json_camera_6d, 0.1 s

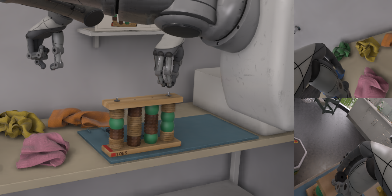R 67 -49 1312, -2 97 25, -55 20 -81, 22, tips 15 31 133, 25 68 135, 7 70 135, -11 47 60. L -260 -78 1164, -3 97 25, 85 16 -51, 9, tips 17 -32 122, 18 -69 124, 7 -47 80, -11 -43 71. Base. Camera 1288, 3 -97 -25
{"right": {"position": [0.067, -0.049, 1.312], "rotation": [0.838, 0.157, -0.523, -0.545, 0.200, -0.814], "gripper": 0.022, "thumb": [0.015, 0.031, 0.133], "index": [0.025, 0.068, 0.135], "middle": [0.007, 0.070, 0.135], "ring": [-0.011, 0.047, 0.060]}, "left": {"position": [-0.260, -0.078, 1.164], "rotation": [0.532, -0.198, 0.823, 0.846, 0.160, -0.509], "gripper": 0.009, "thumb": [0.017, -0.032, 0.122], "index": [0.018, -0.069, 0.124], "middle": [0.007, -0.047, 0.080], "ring": [-0.011, -0.043, 0.071]}, "base": [0.000, 0.000, 0.000]}

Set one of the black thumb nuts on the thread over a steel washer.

{"right": {"position": [0.066, -0.037, 1.316], "rotation": [0.838, 0.159, -0.522, -0.545, 0.200, -0.814], "gripper": 0.007, "thumb": [0.016, 0.042, 0.130], "index": [0.025, 0.064, 0.134], "middle": [0.007, 0.065, 0.133], "ring": [-0.011, 0.046, 0.061]}, "left": {"position": [-0.260, -0.078, 1.164], "rotation": [0.532, -0.198, 0.823, 0.846, 0.160, -0.509], "gripper": 0.009, "thumb": [0.017, -0.033, 0.122], "index": [0.018, -0.069, 0.124], "middle": [0.007, -0.047, 0.080], "ring": [-0.011, -0.043, 0.070]}, "base": [0.000, 0.000, 0.000]}
